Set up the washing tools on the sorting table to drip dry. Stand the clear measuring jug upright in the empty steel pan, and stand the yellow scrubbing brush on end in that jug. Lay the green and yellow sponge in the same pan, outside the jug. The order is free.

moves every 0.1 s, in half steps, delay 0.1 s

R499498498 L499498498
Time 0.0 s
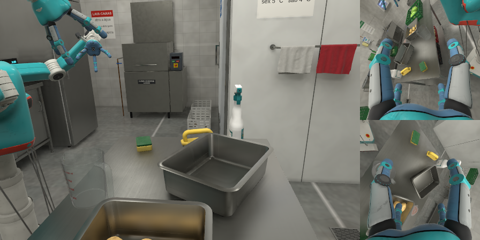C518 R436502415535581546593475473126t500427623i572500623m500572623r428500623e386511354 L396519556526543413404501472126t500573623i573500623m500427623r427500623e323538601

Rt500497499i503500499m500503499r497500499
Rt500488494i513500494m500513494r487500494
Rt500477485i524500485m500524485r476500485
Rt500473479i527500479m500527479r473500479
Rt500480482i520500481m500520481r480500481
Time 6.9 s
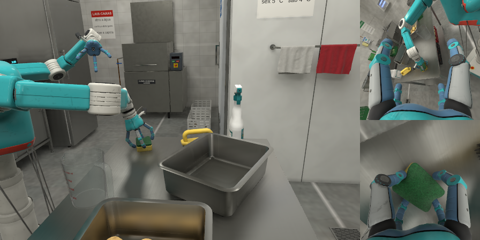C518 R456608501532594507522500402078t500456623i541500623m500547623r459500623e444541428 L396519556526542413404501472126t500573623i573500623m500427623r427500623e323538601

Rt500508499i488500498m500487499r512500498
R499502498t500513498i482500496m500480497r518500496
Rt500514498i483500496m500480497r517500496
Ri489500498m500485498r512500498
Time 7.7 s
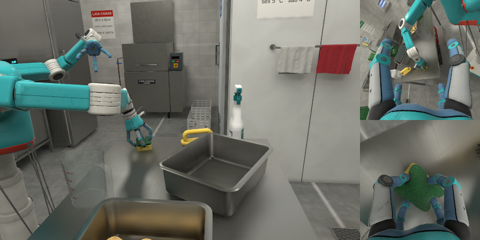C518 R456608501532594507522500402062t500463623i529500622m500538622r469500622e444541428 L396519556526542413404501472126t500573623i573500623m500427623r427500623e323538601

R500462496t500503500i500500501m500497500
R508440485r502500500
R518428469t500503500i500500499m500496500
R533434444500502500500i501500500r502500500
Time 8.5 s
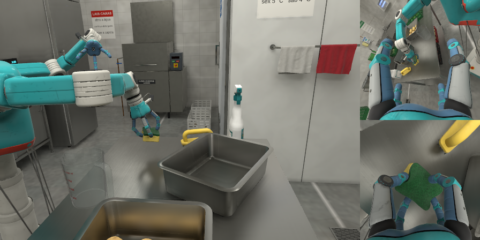C518 R468589483532595507521500402068t500461624i531500623m500542624r465500624e442529411 L396519556526542413404500472126t500573623i573500623m500427623r427500623e323538601

R555472411
R558474409498502501500r502500499
R558476409500502500500m500495500
R556478408500504500500
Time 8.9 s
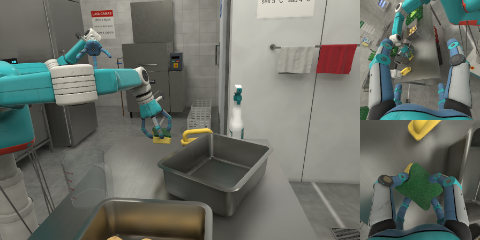C518 R480583464532595506519500402068t500461624i532500623m500542623r465500624e437524396 L396519556526542413404500472126t500573623i573500623m500427623r427500623e323538601

R556478408e473476458
R556480410500502500500
R558484409
R557492408500504500500
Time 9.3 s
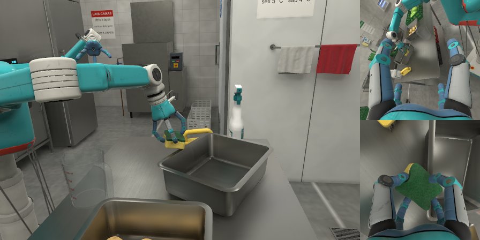C518 R493579444532595506517500401069t500461624i532500623m500543624r464500623e432520387 L396519556526542413404500472126t500573623i573500623m500427623r427500623e323539601

R557496408
R552498415499502498500
R546500426499502498500
R535500443
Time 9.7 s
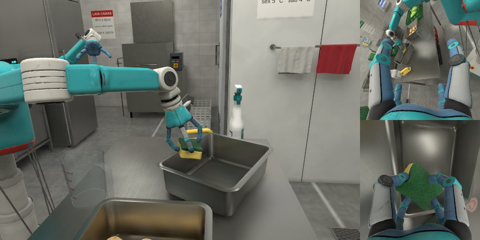C518 R504579427532595505515500401069t500461624i532500623m500543624r464500623e429520383 L396519556526542413404501472126t500573623i573500623m500427623r427500623e323538601

R523500460500502500500
R512498479
hold
hold
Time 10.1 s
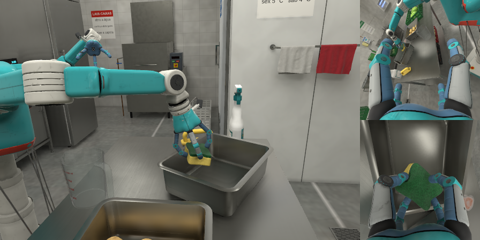C518 R510579418532595505514500401069t500461624i532500623m500543624r464500623e429521383 L396519556526542413404500472126t500573623i573500623m500427623r427500623e323538601

hold
R497512499
R497528499
R497546499
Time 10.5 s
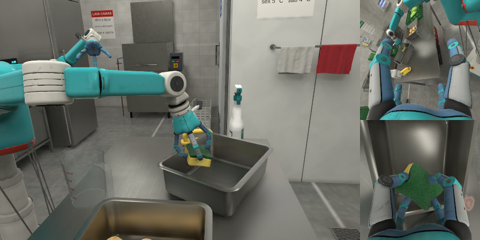C518 R510580418532595505514500401069t500461624i532500623m500543624r464500623e430521383 L396519556526542413404501472126t500573623i573500623m500427623r427500623e323538601

R500558500
R498566501
R497570499
R497568499
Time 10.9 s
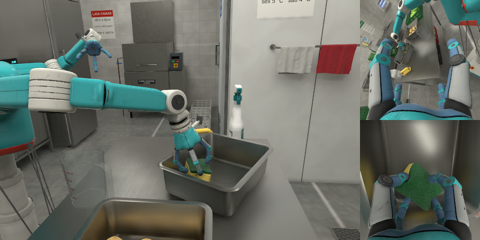C518 R510595418532595504514500401069t500461624i532500623m500543624r464500623e431525384 L396519556526542413404500472126t500573623i573500623m500427623r427500623e323538601

R499560498
R499546498
R499530498
R497516499
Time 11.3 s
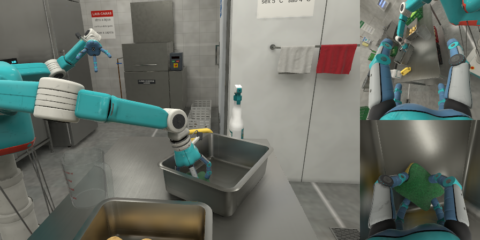C518 R510606418533594505514500401069t500461624i532500623m500543624r464500623e432531385 L396519556526542413404501472126t500573623i573500623m500427623r427500623e323538601

hold
hold
R499506498
Rt500503499i501500500m500495499r502500500
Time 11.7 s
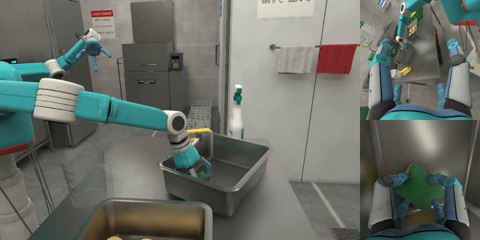C518 R510607418533594505514500401069t500461624i532500623m500544624r465500623e433532385 L396519556526542413404501472126t500573623i573500623m500427623r427500623e323538601

R499504498t500492502i513500502m500506501r490500502
Rt500471500i536500500m500526499r467500500
Rt500459493i549500493m500537493r454500493
Rt500467490i540500490m500533491r451500489
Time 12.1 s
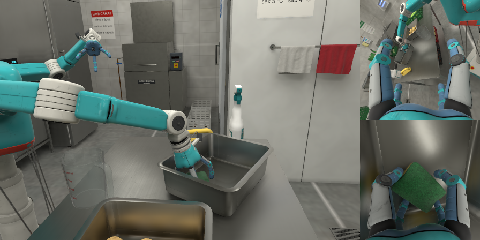C518 R510607418533594505514500401105t500441625i554500625m500559624r458500625e433532385 L396519556526542413404501472126t500573623i573500623m500427623r427500623e323538601

Rt500482492m500519492r450500483
R494514496t500493496i509500496m500507496r454500478
R494500496r460500476
R496474497r476500481
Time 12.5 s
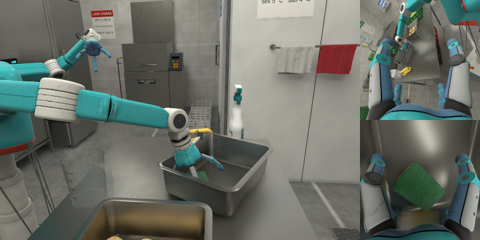C518 R510606419531595504514500401126t500415616i585500616m500584616r412500614e433531386 L396519556526542413404501472126t500573623i573500623m500427623r427500623e323539601

R494432496r487500487e489460487
R490404498t500501500r496500495e487452486
R483394497499504503500r501500500
R471396496501512506500r504500503
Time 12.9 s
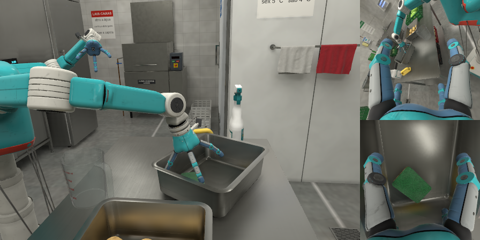C518 R509594418533594504514500401126t500414615i585500616m500584616r398500603e431525384 L396519556526542413404501472126t500573623i573500623m500427623r427500623e323538601

R446416493501530511500r505500503
R418442491499546516500r505500502
R404462491498554519500r508500505
R400476491498558519500r508500504
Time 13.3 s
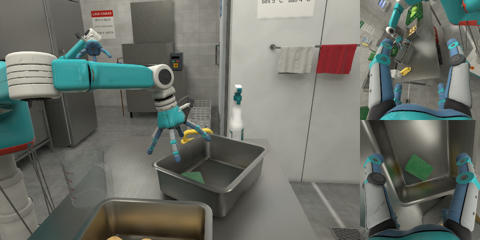C518 R498577417526597498493500400126t500415615i585500616m500584616r406500611e425517378 L396519556526542413404500472126t500573623i573500623m500427623r427500623e323538601

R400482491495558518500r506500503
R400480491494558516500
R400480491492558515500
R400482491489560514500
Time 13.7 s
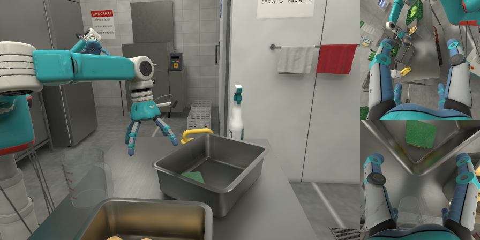C518 R476573415510599487452494412126t500415615i585500616m500584616r415500615e419512373 L396519556526542413404500472126t500573623i573500623m500427623r427500623e323538601

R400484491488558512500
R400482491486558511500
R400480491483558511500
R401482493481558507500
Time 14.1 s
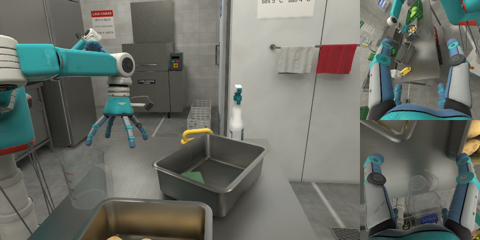C518 R451569413492597476418480447126t500415615i585500616m500584616r415500615e413509369 L396519556526542413404500472126t500573623i573500623m500427623r427500623e323538601

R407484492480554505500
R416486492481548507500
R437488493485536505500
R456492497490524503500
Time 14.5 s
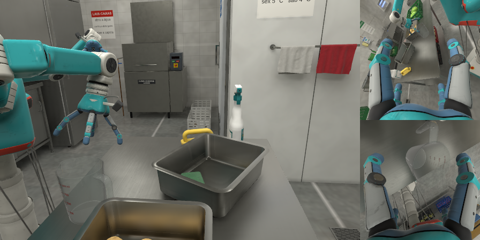C518 R432566411478592468406471484126t500415615i585500616m500584616r415500615e408506367 L396519556526542413404501472126t500573623i573500623m500427623r427500623e323538601

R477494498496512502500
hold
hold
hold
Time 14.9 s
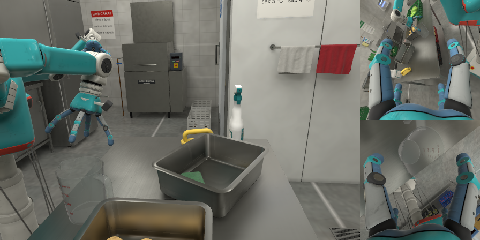C518 R427565410474591467405470492126t500415615i585500616m500584616r415500615e407506366 L396519556526542413404501472126t500573623i573500623m500427623r427500623e323538601

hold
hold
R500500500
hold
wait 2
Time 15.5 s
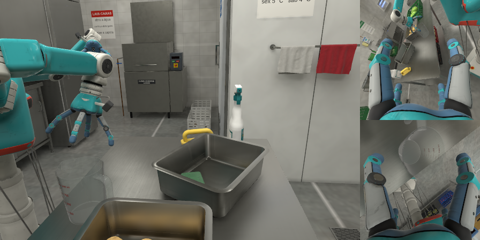C518 R428565411474591467405470492126t500415615i585500616m500584616r415500615e407506366 L396519556526542413404500472126t500573623i573500623m500427623r427500623e323538601

R501498484500496500500
R505498464500488500500
R510498444500480500500
R511504432500474500500e454490478
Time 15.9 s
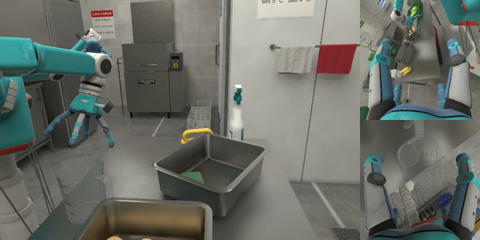C518 R429565406476591465406470486126t500415615i585500616m500584616r415500615e404505365 L396519556526542413404500472126t500573623i573500623m500427623r427500623e323538601

R510530439500478500500
R508560458499484498500
R503574479
R499572494
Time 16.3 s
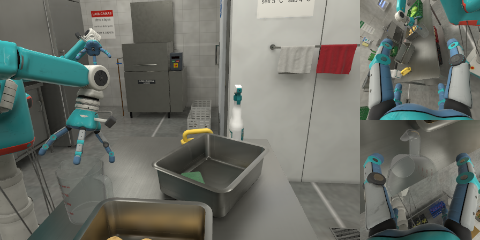C518 R431574394481591462408470473126t500415615i585500616m500584616r415500615e398503362 L396519556526542413404501472126t500573623i573500623m500427623r427500623e323538601

R498558501500500500500
R498540501
R500520500
hold
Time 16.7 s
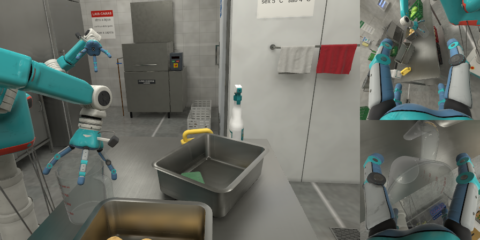C518 R431586394481591462409470473126t500415615i585500616m500584616r415500615e402505363 L396519556526542413404500472126t500573623i573500623m500427623r427500623e323538601

hold
hold
Rt500507505i490500506m500493505r507500505
Rt500511507i486500507m500489507r511500507
Rt500499500i486500506m500489507r511500507
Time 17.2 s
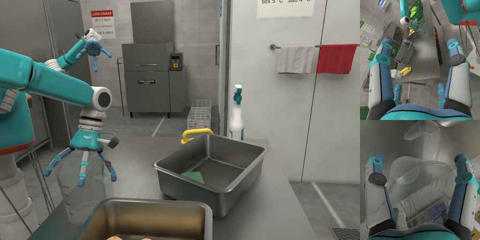C518 R431586394481591462408470473126t500419618i581500619m500582618r418500618e403505364 L396519556526542413404501472126t500573623i573500623m500427623r427500623e323538601

Rt500494496i488500503m500488504r512500504
Ri503500499m500501500r512500502
Rm500502499r512500501
Rt500506503i490500503m500491503r503500501
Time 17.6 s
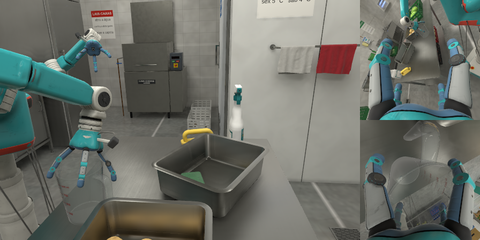C518 R431586394481591462408470473126t500416616i575500621m500576621r434500623e403505364 L396519556526542413404501472126t500573623i573500623m500427623r427500623e323538601

Rt500513506i477500506m500479506r510500504
Rt500518508i468500506m500470507r520500505
Rt500515506i469500505m500471506r523500504
Rr523500503
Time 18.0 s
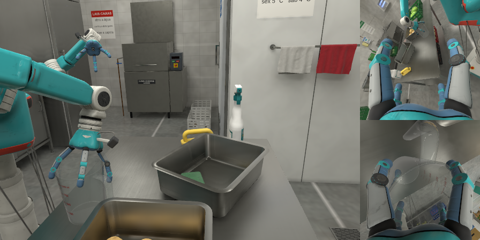C518 R431586394481591462408470473125t500430623i569500622m500569623r436500625e402505364 L396519556526542413404501472126t500573623i573500623m500427623r427500623e323538601

Rt500503501r525500503
hold
Ri472501504r525501502
Ri471501504r524501502
Ri472501505r524502503
Ri472502505r523502503
R499492498i472502505r523502503
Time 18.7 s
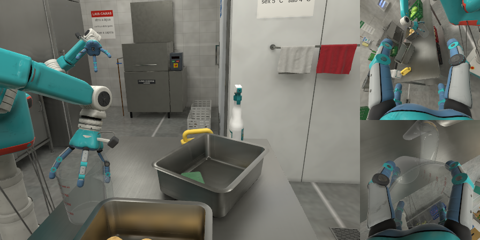C518 R431586394481591462409470473123t500432624i569500622m500568624r436500625e402505363 L396519556526542413404501472126t500573623i573500623m500427623r427500623e323538601

R499472498i471502504r525502502
R501444497500498500500i472503504r525503502
R505418496500494500500i472503504r525503502
R519406484504484500500i472503504r523503502
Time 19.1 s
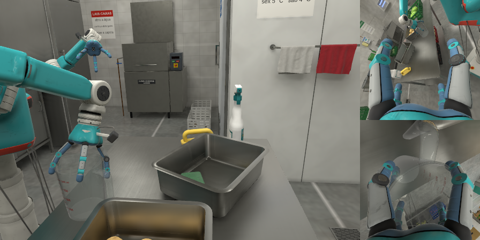C518 R431580394481591462409470472122t500432624i568500623m500567624r436500625e400503363 L396519556526543413404500472126t500573623i573500623m500427623r427500623e323538601

R539406470509468500500i472503504r523503502e464496486
R558412463512456501500t500502500i472503504m499475504r523504502
R569420464514450502500i472504504m499475504r525504502
R580434472513446500500i472504504m499475504r525504503
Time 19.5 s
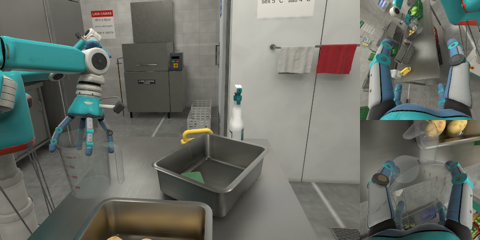C518 R438563390488593464415472456122t500432624i568500623m500567624r436500625e393502360 L396519556526542413404501472126t500573623i573500623m500427623r427500623e323538601

R592450484511444499500i471504504m499476504r524504503
R603468497508444498500i471504504m499476504r524504502
R607482506508446498500i471504504m499476504r524504502
R606492513507448496500i471504504m499476504r524504502
